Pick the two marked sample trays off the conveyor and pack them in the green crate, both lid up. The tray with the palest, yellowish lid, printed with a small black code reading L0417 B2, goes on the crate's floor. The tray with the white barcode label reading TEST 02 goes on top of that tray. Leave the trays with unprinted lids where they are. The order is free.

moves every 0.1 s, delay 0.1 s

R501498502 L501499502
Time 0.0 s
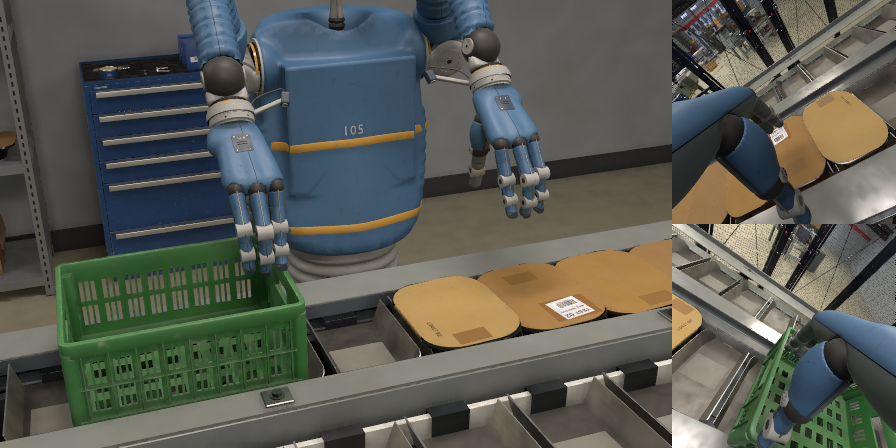C523 R461662599500600500531500405154t526483696i537667699m507668700r478668694e422523708 L579663655500600500469500595154t526517696i537333698m507332700r478331694e553518763

Lt508495502i501494498m500498500
Lt546467504i506478490m500483498r499493498
Lt584415485i513454473m501459490r495475491
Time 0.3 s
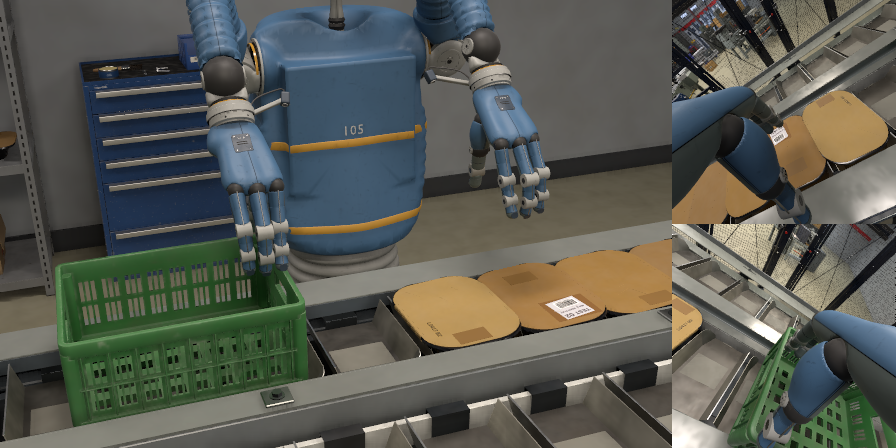C523 R461662599500600500531500405154t526483696i537667699m507668700r478668694e422523708 L579663655500600500469500595154t529516697i537332698m507332700r478331694e553518763

Lt577373452i518446459m502436471r488450473
Lt539388443i514463468m503442463r487452468
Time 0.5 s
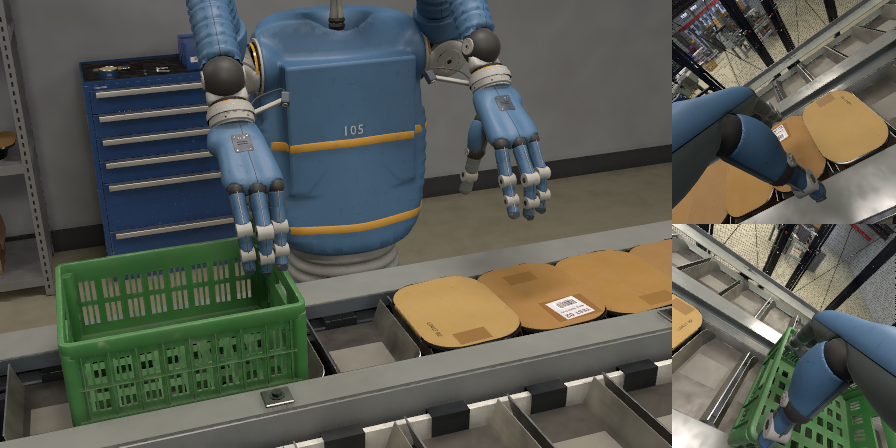C523 R461662599500600500531500405154t526483696i537667699m507668700r478668694e422523708 L579663655500600500469500595144t580480699i544310688m507310697r476321691e553518762

Lt501432460m502466472r490469474
Lt492471481i503493491m501486484r495483482
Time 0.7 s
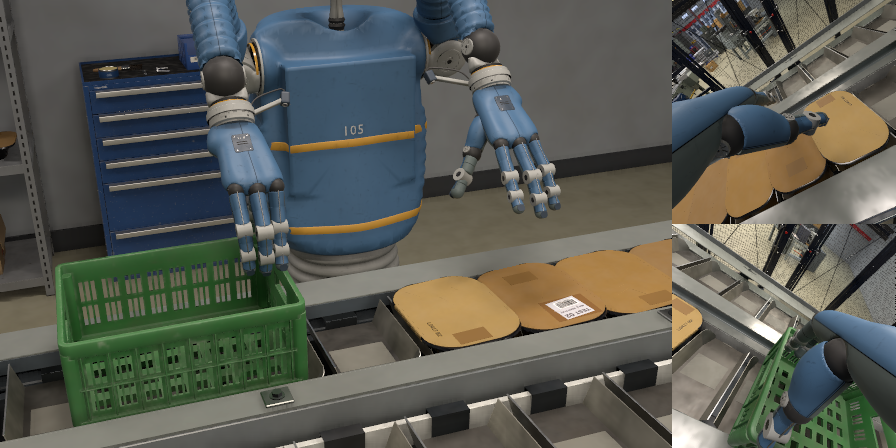C523 R461662599500600500531500405154t526483696i537667699m507668700r478668694e422523708 L579663655500600500469500595095t624392657i555277662m509264672r466282668e553518763

Lt492488494i502493491r497490489
Rt500501500i500499500m500499500r500499500 Lt496494497m500498498r499500500
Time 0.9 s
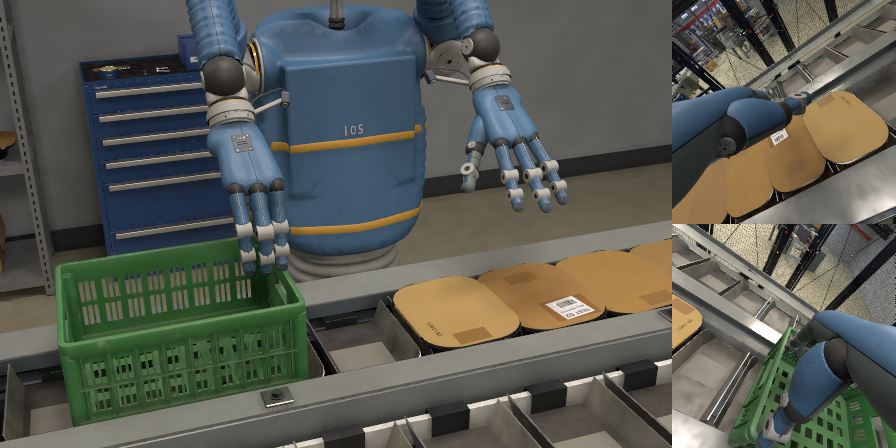C523 R461662599500600500531500405154t526483696i537667699m507668700r478668694e422523708 L579663655500600500469500595077t617366641i557275659m510252659r462269655e553518763

R502497502r500495500 L499500499i500501500m500504505r501507508
R503495503t500511503i500493502m500494500 L495503496
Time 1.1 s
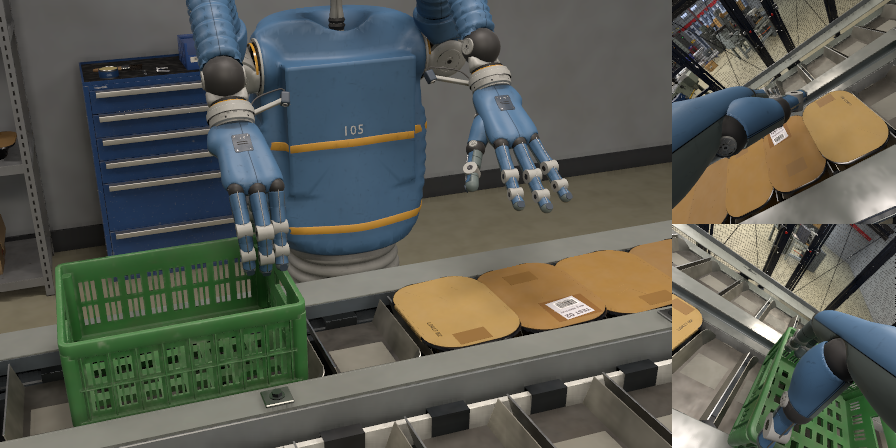C523 R461662599500600500531500405154t526483696i537666699m507668700r478668694e422523708 L579663655500600500469500595074t614361639i558272655m510252659r461266651e553518763

R508492506t500503501i500497501m500496500 L490506490503502502500m500505506r501506506
R513490511500499500500 L485508483507503505500i500499498m500505505
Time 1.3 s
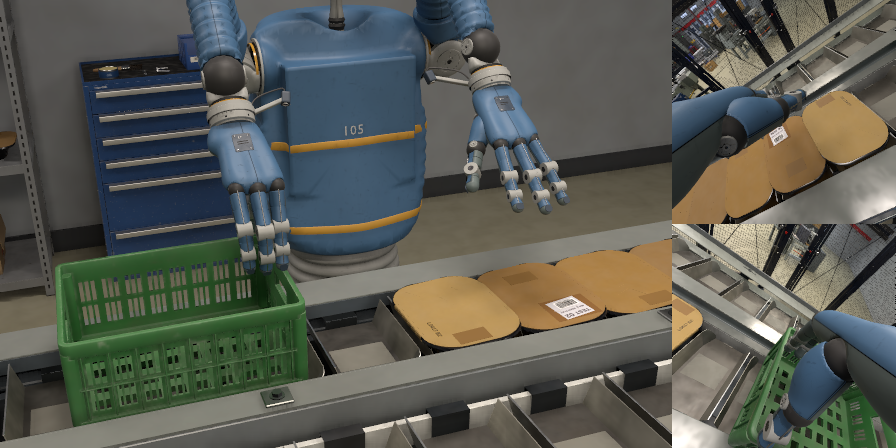C523 R461662599500600500531500405153t526486697i537664699m507666700r478664694e423523708 L578664654500600500469500595068t613360638i557277661m510255664r462272658e552519762

R521488519499497500500 L483508475511505509500i500498497m500504504
R528489527499494500500 L481507469513506511500i500498497r500500501
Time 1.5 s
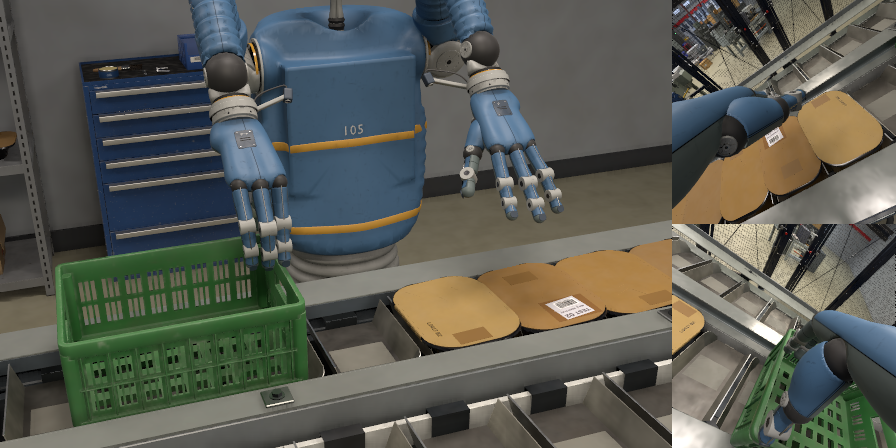C523 R463660601500600500531500405148t526488698i537662700m507663700r478664694e424522710 L575665652498600504471495596066t613360638i557279663m510258667r462275661e552521758

R534489536499491499500 L481506466514507512500t499500500i501491489r500503504e525530452
R539492544499489499500 L482506466513507512500t497498499i501491490m500501501r500504505e529534451
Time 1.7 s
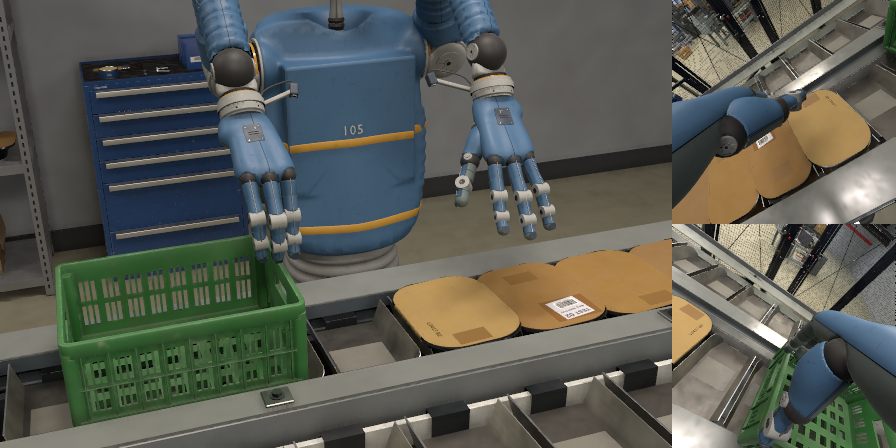C523 R468658604501600499533499406149t526487698i537662700m507663700r478664694e425520713 L571667647491599514476484596064t613360638i557281665m510260669r462275661e553525751

R542495548499487498500 L485506468512506511500t496497499i501493492m500502502r500505504e530536452
R545499549499486498500 L486506470510505510500t494495498m500502502r500503503
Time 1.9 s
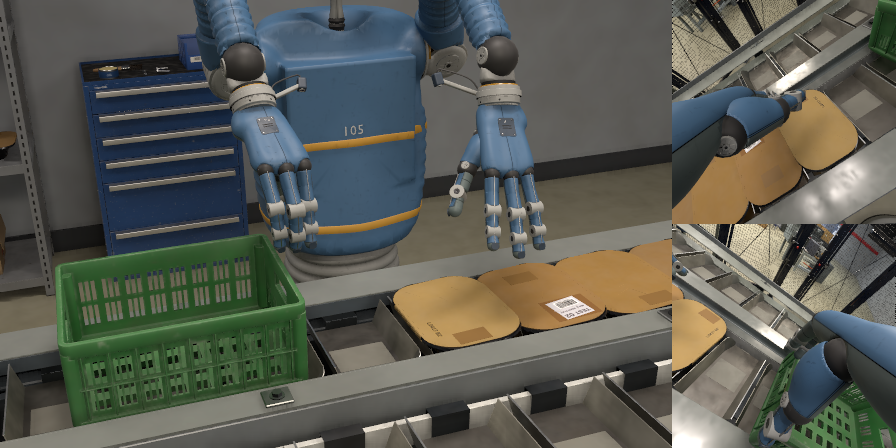C523 R472657610501600498538498407150t526487698i537662700m507663700r478664694e425518718 L568668642486596522480475595065t612360638i557278662m510261669r463277664e557531742

R549505544500486498500 L489505472508504509500t494495498m500503502
R553511537500486498500 L490506474507504508500t504503501i500502501m500499499r500495495
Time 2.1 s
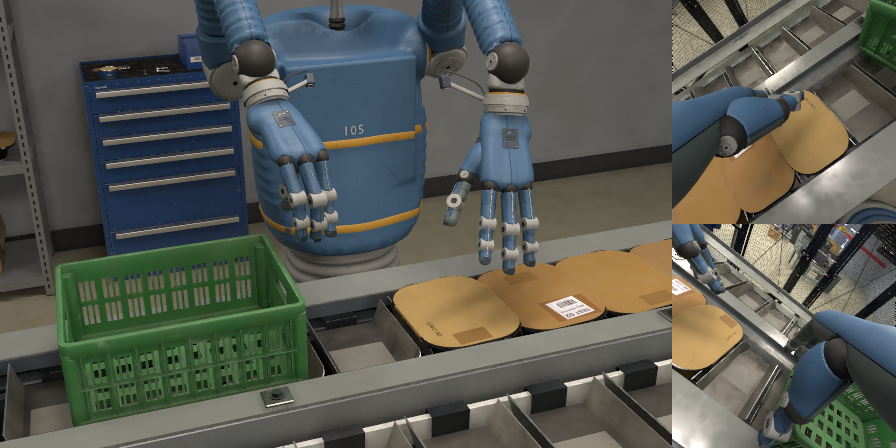C523 R482657620502600496547495412150t526487698i537662700m507663700r478664694e425516721 L565669635479592534488463592062t609357637i557276660m510262671r463280667e562537734

R557518529500485498500 L492506477506503508500
R559522522500485498500 L493506478506503507500
